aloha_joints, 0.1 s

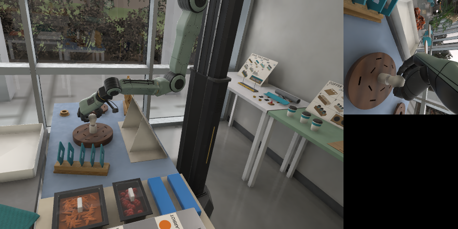R joints 0 1 95 -36 -72 -1, 535 -135 891, -24 -56 -80, 97 -18 -16, 34, tips 19 26 148, 31 81 150, 8 79 149, -14 52 67. Torso joints 792. Base. Camera 815 974 1486, -52 -73 -44, -84 53 11
[0.003, 0.024, 1.665, -0.620, -1.259, -0.018, 0.30, 0.019, 0.026, 0.148, 0.031, 0.081, 0.150, 0.008, 0.079, 0.149, -0.014, 0.052, 0.067, 0.792, 0.000, 0.000, 0.000]

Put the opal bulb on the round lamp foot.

[-0.024, 0.147, 1.508, -0.723, -1.456, 0.289, 0.17, 0.022, 0.043, 0.145, 0.029, 0.073, 0.148, 0.008, 0.074, 0.147, -0.014, 0.052, 0.067, 0.792, 0.000, 0.000, 0.000]
